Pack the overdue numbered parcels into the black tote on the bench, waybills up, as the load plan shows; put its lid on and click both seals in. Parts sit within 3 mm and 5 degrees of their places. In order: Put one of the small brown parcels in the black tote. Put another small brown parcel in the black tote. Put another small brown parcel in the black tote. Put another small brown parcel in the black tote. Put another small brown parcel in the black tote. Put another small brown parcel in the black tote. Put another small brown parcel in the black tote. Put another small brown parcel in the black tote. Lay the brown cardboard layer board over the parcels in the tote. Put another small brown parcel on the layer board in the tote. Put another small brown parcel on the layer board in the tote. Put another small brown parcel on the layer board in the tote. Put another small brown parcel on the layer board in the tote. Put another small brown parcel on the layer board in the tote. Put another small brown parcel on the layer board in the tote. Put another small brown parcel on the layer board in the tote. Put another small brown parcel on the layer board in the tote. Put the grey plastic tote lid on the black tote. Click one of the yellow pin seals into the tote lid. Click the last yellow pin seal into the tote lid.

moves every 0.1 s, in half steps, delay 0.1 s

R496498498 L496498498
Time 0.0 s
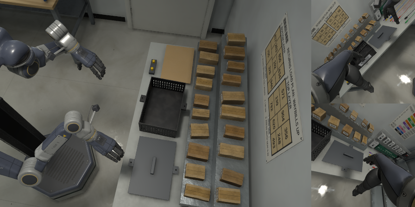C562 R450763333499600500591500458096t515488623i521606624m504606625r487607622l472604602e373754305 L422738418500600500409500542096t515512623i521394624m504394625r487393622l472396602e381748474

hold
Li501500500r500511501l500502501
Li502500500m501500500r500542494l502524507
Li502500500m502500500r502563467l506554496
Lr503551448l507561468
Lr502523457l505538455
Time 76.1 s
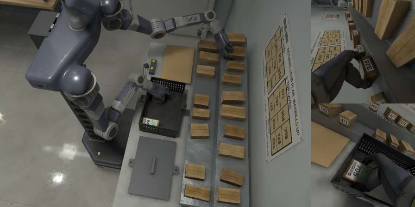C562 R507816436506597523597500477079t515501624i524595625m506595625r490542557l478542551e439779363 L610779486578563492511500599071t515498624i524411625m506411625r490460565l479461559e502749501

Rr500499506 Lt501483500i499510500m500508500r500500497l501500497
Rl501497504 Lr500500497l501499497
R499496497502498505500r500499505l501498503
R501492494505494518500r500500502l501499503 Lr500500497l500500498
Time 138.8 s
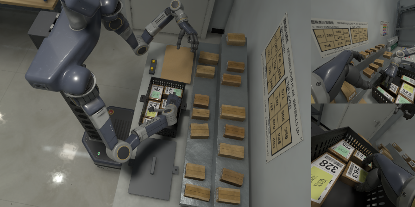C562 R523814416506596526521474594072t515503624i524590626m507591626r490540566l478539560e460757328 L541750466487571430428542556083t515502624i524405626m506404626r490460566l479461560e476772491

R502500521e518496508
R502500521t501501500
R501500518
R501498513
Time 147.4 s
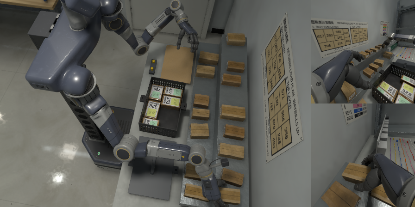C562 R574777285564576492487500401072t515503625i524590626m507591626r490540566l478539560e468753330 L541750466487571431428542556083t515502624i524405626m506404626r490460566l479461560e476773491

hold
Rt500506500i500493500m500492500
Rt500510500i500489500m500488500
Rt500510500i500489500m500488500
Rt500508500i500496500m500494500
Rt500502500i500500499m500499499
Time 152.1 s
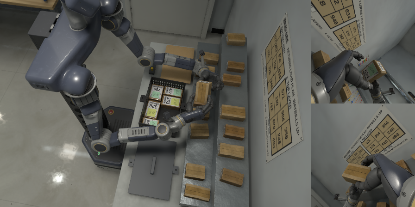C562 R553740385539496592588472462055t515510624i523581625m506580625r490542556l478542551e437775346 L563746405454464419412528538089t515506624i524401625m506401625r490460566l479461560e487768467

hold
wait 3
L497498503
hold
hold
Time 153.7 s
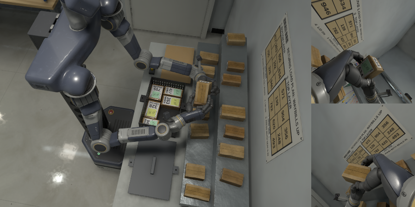C562 R553740385539496592588472462056t516510624i523580625m506580625r490543556l478542551e437775346 L557742395454460421412527538059t515491624i524416626m506416625r490460566l479461560e483770463

Lm500505499r500500497
Lt500489499i500507500m500507499r500500497l501499498
Lt500488499i500507500r500500497l500500498
Rt500512499 Lr500500497l500500498
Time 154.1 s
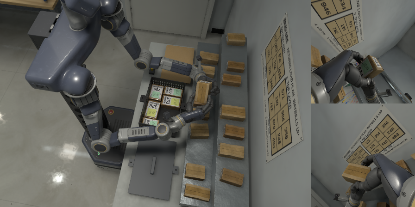C562 R553740385539496592588472462056t516510624i523581625m506580625r490543556l478542551e437775346 L557742395454460421412528538056t515488624i523417625m506417625r490460562l479460556e483770463

Lr500500497l500500498
hold
Rt500509500i500496500m500496500 Lt501488499r500499498l500499498
Rt500503500i500499500m500499500
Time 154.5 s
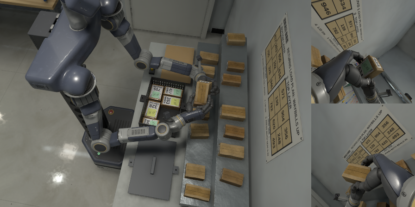C562 R553740385539496592588472462056t515509624i524581625m506580625r490543556l478542551e437775346 L557742395454460421412527538055t515488624i524418625m506418625r491460558l479459553e483770463

Rt500499500i500501500m500501500
Rt500498500i500502500m500502500 Lr499499499l500499499
Rt500497500i500503500m500503500
Rt500496500i500504500m500504500
Rt500493500i500509500m500509500r500498504l501498502 Lr500499499l500500499
Rt500496500r500499503l500499503
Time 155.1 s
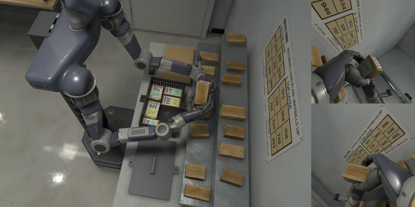C562 R553740385539496592588472462065t515505624i524585625m506585625r490543556l478542551e437775346 L558742395454460421412527538056t515488624i524418625m506418625r490459557l478458552e483770463

Rr500498507l501498505
Rl500499503
R496498498r500500504l501498503
R486490483r500500502l501499503
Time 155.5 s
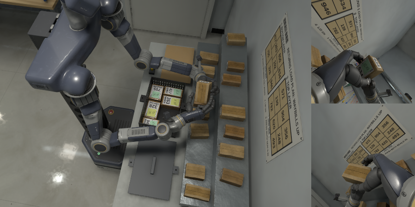C562 R553740385539496592588472462074t515502624i524591625m506591625r490540563l478540556e437775346 L557742395454460421412527538056t515488624i524418625m506418625r490458556l478458551e483770463

R474480464r500500502
R466472448e479496484 L498500504
R463470442499498497500r500500501l500500501e481494478 L498502504501500498500
R480482456487496494500 L492508503508504486500
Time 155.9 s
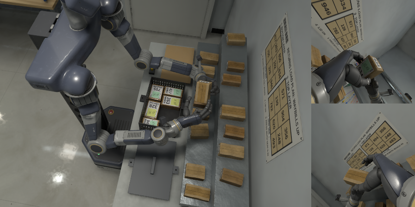C562 R548736376539496592588472462075t515502624i524591625m506591625r490540565l479539559e434775345 L558742395454460421412527538056t515488624i524418625m506418625r490458556l478458551e483770463

R502496477476494489500 L484514502516506474500
R515504491471492487500 L481518503518506471500
R520508494469490486500 L478518501518508469500e521488516
R520508496467490485500 L476516500519508467500
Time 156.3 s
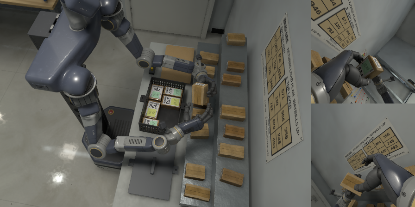C562 R549736371534509594587459472075t515502624i524592625m506591625r490541566l479539559e436772338 L554747395445478420419538545056t515488624i524418625m506418625r490458556l478458551e486768464

R519508497467492485500 L476514500519508467500
R519508497467492485500 L474514499519508467500
R520508496467492485500 L474514499519508467500
R519510497466492487500 L474514499517506468500
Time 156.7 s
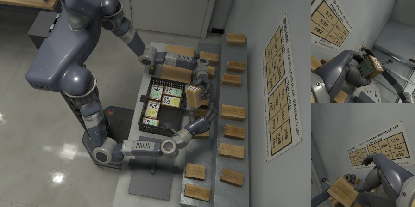C562 R553739370530529591583445490075t515502624i524592625m506591625r490541566l479539559e444767332 L549751395438505422433549556056t515488624i524418625m506418625r490458556l478458551e490766467

R519510497466492487500 L474516499517506468500
R519508497467492485500e534468473 L474516499518508469500
R519508497467492485500 L474514499519508467500
R519510497467492485500 L475516497519508467500
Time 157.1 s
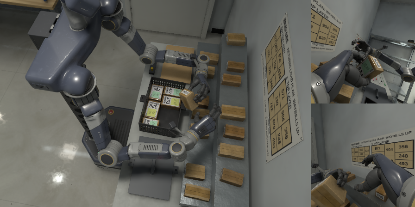C562 R558742368528547583576436511075t515502624i524592625m506591625r490541566l479539559e451760326 L544756394438531428449555567056t515488624i524418625m506418625r490458556l478458551e491766469

R518510499467490485500 L473516497518506469500t502488499r500499500
R518508499466490487500 L472516499518506469500
R518508499466492487500 L472516499518508469500
R518510499467492485500 L472516499518508469500
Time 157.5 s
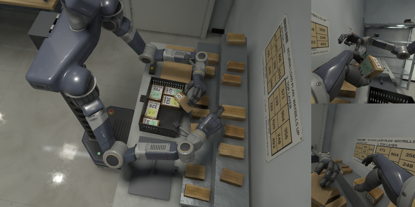C562 R563745367529564571568434532075t515502624i524592625m506591625r490541566l479539559e458754323 L539761394445555437466554577056t515489624i524418625m506418625r490457556l478458551e490767471

R518510499467492485500 L472516499519508467500
R518510499467492485500e526468490 L473516497519508467500
R518510499467492485500 L471516496518508469500
R518512499467492485500 L470518498518506469500
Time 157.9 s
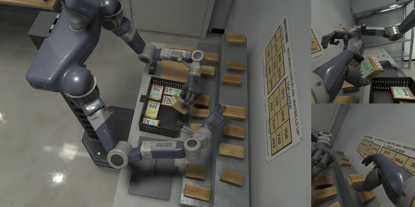C562 R567748366533576556557437553075t515502624i524592625m506591625r490541566l479539559e463748321 L534766393458576450484548586056t516489624i524418625m506418625r490457556l478458551e489767472

R518512499467492485500 L470518498517506468500
R518512499466492487500 L470518498517508468500
R517510501466490487500 L471518496518508469500
R515512500467490485500 L471518496518508469500
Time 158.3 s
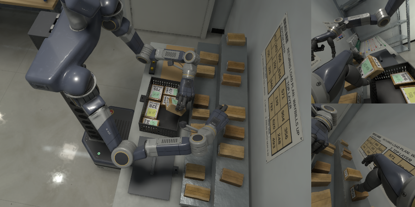C562 R572751365538584538547447571075t515502624i524592625m506591625r490541566l479539559e468743321 L528771393476590463499538593056t516489624i524418625m506418625r490457556l478458551e486769473

R517512501467492485500 L469520497519506467500
R518512499467492485500 L469520497519506467500
R515512500467492485500e518476499 L470518498518508469500
R515512500467492485500 L470520498518508469500
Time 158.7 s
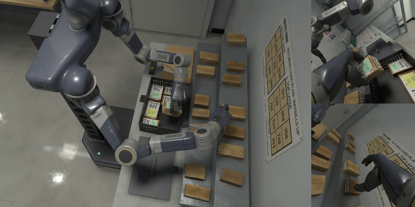C562 R576754364546587519536462585075t515502624i524592625m506591625r490541566l479539559e472739321 L523776392497597478511522597056t516489624i524418625m506418625r490457556l478458551e483771474

R518512499467492485500 L471522496518506469500
R518514499469492486500 L473528497517506472500e489508506
R517514501469490486500 L477536496515506476500t499488499
R518518499469492486500 L486552498510504483500
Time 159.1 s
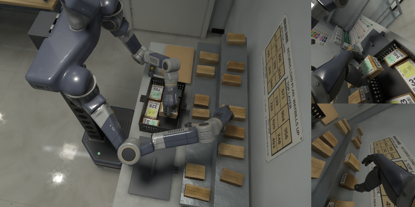C562 R581758362554584502527480594075t515502624i524592625m506591625r490541566l479539559e475735321 L518782391518598491519505598056t516489624i524418625m506418625r490457556l478458551e480773474

R521524498470492489500 L493566497505504489500
R523530497478494490500 L499574497502502495500
R525536498484496493500 L503572499
R518528499491498496500 L501548498
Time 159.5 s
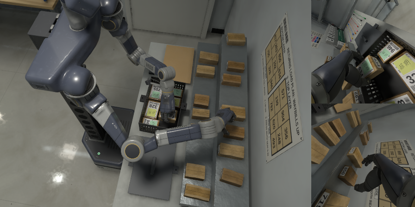C562 R587764361561578489521497598075t515502624i524592625m506591625r490541566l479539559e478734324 L517797391525597495522500598056t515489624i524418625m506418625r490457556l478458551e473776475

R508514501495500498500 L500522500
hold
R497500501
hold
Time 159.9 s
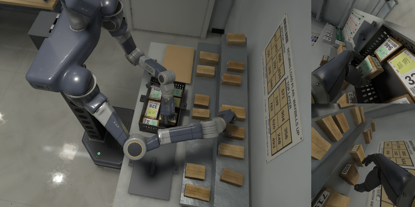C562 R589767361563577486521500598075t515502624i524592625m506591625r490541566l479539559e480735326 L518802390525597495522500598056t515489624i524418625m506418625r490457556l478458551e470777476

R497498501
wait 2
L505502498t501485499i500507500m500508499
L510506493498502499500
L506518496
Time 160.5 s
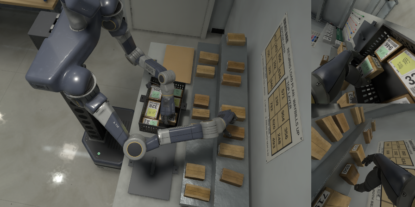C562 R589767361563577487521500598075t515502624i524592625m506591625r490541566l479539559e480735326 L518802390525597495522500598056t515489624i524418625m506418625r490457556l478458551e471776476

L500532500t501485498
L497538501
L497536501
L497536501
